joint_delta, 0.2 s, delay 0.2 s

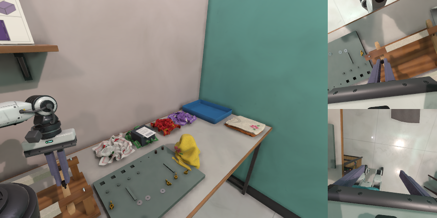R joints 135 32 -106 93 -52 98 -122, 416 -145 416, 0 0 -100, 0 -100 0, 128. L joints 80 131 -86 110 -77 91 -128, 120 571 186, -5 -18 -98, -96 26 0, 12. Torso joints 390. Base. Head 49 24. Camera 131 69 613, 60 69 -41, 75 -66 0

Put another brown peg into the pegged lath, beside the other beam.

L499501494505498494504488
